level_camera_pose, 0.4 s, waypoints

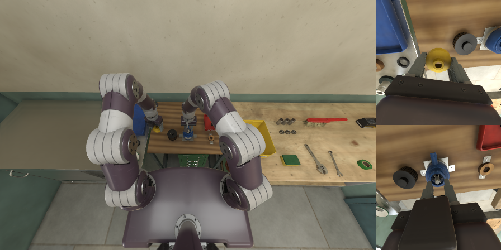R 5 728 433, 0 100 -1, 100 0 1, 30. L -203 711 432, 0 100 -1, 96 0 -29, 58. Base. Head 0 57. Camera 834, 0 84 54, 100 0 0
R501682358500600499600500501030 L449678358500600499596500471058 B500500500 E500500

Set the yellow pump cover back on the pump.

R530674359 L478678358500600499584500445047
